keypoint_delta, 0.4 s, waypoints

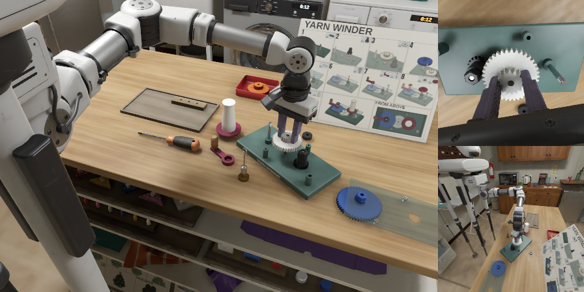R 172 561 708, 0 100 0, -75 0 66, 29. Base. Camera 1470, -1 64 77, 100 1 0

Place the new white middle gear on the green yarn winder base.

R500514500492499508507499494 B500500500
